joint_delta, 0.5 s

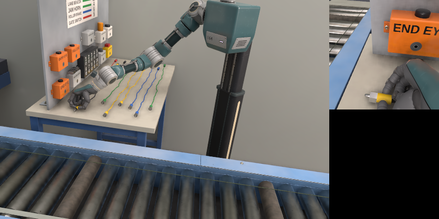R joints 31 25 -32 67 3 -48 95, 706 -234 851, 44 34 -84, 60 -80 -1, 3, tips 18 32 107, 18 58 108, 6 43 73, -10 40 65, -21 39 59. Torso joints 804. Base. Camera 1139 989 1486, -56 -71 -43, -81 58 9

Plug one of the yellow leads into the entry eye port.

R500500500500500501500497t501507497i501493497m500500494r500500494l501501496 B500500500
